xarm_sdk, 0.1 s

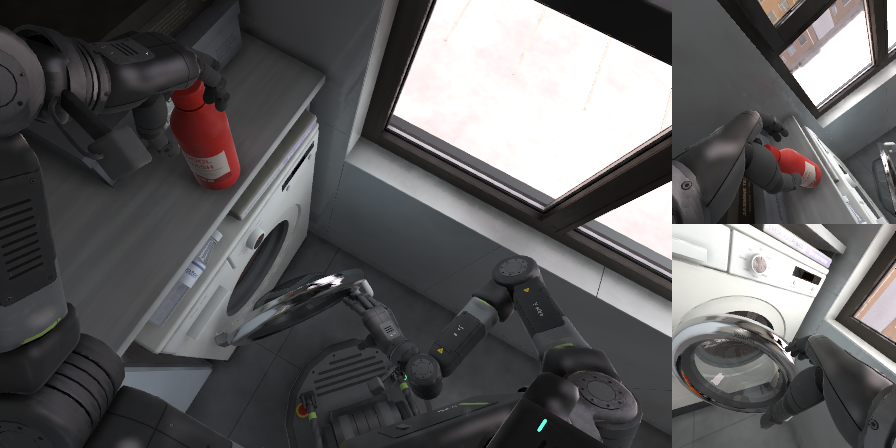R 278 19 747, 25 32 -91, 96 4 28, 96, tips 15 -12 123, 21 106 124, 4 106 125, -12 107 122, -28 101 104. L 507 235 1317, 8 -10 -99, -64 76 -12, 60, tips 15 -9 124, 24 -85 126, 6 -84 125, -10 -41 66, -21 -39 59. Camera 220 185 1699, 31 -19 -93, -27 -96 10
right.set_servo_cartesian([277.6, 18.7, 747.3, 163.1, -17.5, 97.8])
right.set_gripper_position(850)
right.move_thumb(15.2, -12.3, 123.0)
right.move_index(20.6, 106.2, 123.7)
right.move_middle(4.1, 106.2, 125.4)
right.move_ring(-12.0, 106.8, 121.7)
right.move_little(-27.6, 101.1, 104.0)
left.set_servo_cartesian([507.1, 234.9, 1317.1, -172.9, -0.2, -139.9])
left.set_gripper_position(535)
left.move_thumb(15.3, -8.9, 124.4)
left.move_index(23.6, -84.6, 125.7)
left.move_middle(6.2, -84.1, 125.2)
left.move_ring(-10.2, -40.7, 66.2)
left.move_little(-21.2, -39.0, 59.4)

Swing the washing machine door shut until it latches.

right.set_servo_cartesian([265.1, -11.7, 687.8, 164.3, -9.2, 99.5])
right.move_thumb(15.1, -12.3, 122.6)
right.move_middle(4.1, 105.9, 125.3)
right.move_ring(-12.0, 106.8, 121.8)
right.move_little(-28.4, 103.7, 102.3)
left.set_servo_cartesian([507.3, 234.8, 1317.2, -172.9, -0.2, -139.9])
left.set_gripper_position(533)
left.move_thumb(15.2, -9.1, 124.4)
left.move_index(23.6, -84.4, 125.7)
left.move_middle(6.0, -83.7, 125.2)
left.move_ring(-10.3, -40.8, 65.8)
left.move_little(-21.3, -39.3, 59.1)
